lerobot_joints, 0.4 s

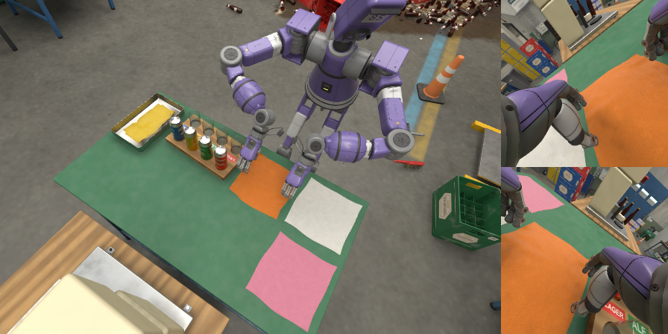R joints 107 39 -100 106 -137 67 -99, 555 -106 57, 0 0 -100, 100 -1 0, 64, tips 15 7 124, 21 86 125, 4 86 125, -12 86 122. L joints 100 37 -91 104 40 -72 75, 557 89 58, 0 1 -100, -100 1 0, 63, tips 15 -8 125, 21 -86 125, 4 -86 126, -13 -86 122. Torso joints 443. Base. Camera 1117 171 1035, -48 -23 -85, -53 85 6
{"right_j1.pos": 107.3, "right_j2.pos": 39.3, "right_j3.pos": -100.2, "right_j4.pos": 105.7, "right_j5.pos": -137.4, "right_j6.pos": 67.2, "right_j7.pos": -99.5, "right_grip.pos": 67, "right_thumb_x.pos": 15.1, "right_thumb_y.pos": 7.3, "right_thumb_z.pos": 124.4, "right_index_x.pos": 21.3, "right_index_y.pos": 86.3, "right_index_z.pos": 125.4, "right_middle_x.pos": 4.3, "right_middle_y.pos": 86.1, "right_middle_z.pos": 125.1, "right_ring_x.pos": -12.5, "right_ring_y.pos": 86.2, "right_ring_z.pos": 121.8, "left_j1.pos": 100.0, "left_j2.pos": 37.1, "left_j3.pos": -90.6, "left_j4.pos": 104.2, "left_j5.pos": 40.3, "left_j6.pos": -72.0, "left_j7.pos": 75.2, "left_grip.pos": 66, "left_thumb_x.pos": 15.2, "left_thumb_y.pos": -7.9, "left_thumb_z.pos": 124.8, "left_index_x.pos": 21.2, "left_index_y.pos": -86.2, "left_index_z.pos": 125.0, "left_middle_x.pos": 3.9, "left_middle_y.pos": -85.8, "left_middle_z.pos": 125.5, "left_ring_x.pos": -12.6, "left_ring_y.pos": -86.1, "left_ring_z.pos": 121.7, "t1.pos": 443.3, "forward.pos": 0.0, "left.pos": 0.0, "turn_left.pos": 0.0}

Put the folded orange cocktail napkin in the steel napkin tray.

{"right_j1.pos": 102.9, "right_j2.pos": 37.3, "right_j3.pos": -101.9, "right_j4.pos": 101.2, "right_j5.pos": -142.2, "right_j6.pos": 63.3, "right_j7.pos": -97.8, "right_grip.pos": 66, "right_thumb_x.pos": 15.3, "right_thumb_y.pos": 7.1, "right_thumb_z.pos": 124.4, "right_index_x.pos": 21.3, "right_index_y.pos": 86.2, "right_index_z.pos": 125.5, "right_middle_x.pos": 3.7, "right_middle_y.pos": 86.2, "right_middle_z.pos": 124.7, "right_ring_x.pos": -12.4, "right_ring_y.pos": 86.4, "right_ring_z.pos": 121.8, "left_j1.pos": 96.9, "left_j2.pos": 35.3, "left_j3.pos": -93.5, "left_j4.pos": 99.5, "left_j5.pos": 36.1, "left_j6.pos": -67.0, "left_j7.pos": 76.9, "left_grip.pos": 65, "left_thumb_x.pos": 15.2, "left_thumb_y.pos": -7.8, "left_thumb_z.pos": 124.8, "left_index_x.pos": 21.3, "left_index_y.pos": -86.3, "left_index_z.pos": 125.0, "left_middle_x.pos": 4.0, "left_middle_y.pos": -85.6, "left_middle_z.pos": 125.0, "left_ring_x.pos": -12.8, "left_ring_y.pos": -85.7, "left_ring_z.pos": 121.6, "t1.pos": 443.4, "forward.pos": 0.2, "left.pos": 0.0, "turn_left.pos": 0.0}
